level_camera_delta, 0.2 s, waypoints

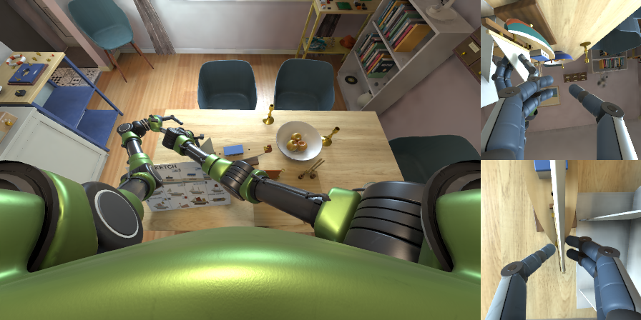R -223 790 404, 27 96 -6, 14 -10 -98, 16, tips 0 -17 145, 12 16 146, -12 15 147. L -326 718 514, 93 35 6, 1 -20 98, 24, tips 0 21 145, 12 -20 146, -12 -19 146. Base. Head 0 66. Camera 1732, 0 91 41, 100 0 0

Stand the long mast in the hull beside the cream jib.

R487448496499500500508t500495500i500504500m500505500 L500500500500500500499t500500500i500500500m500500500 B500499500 E499500
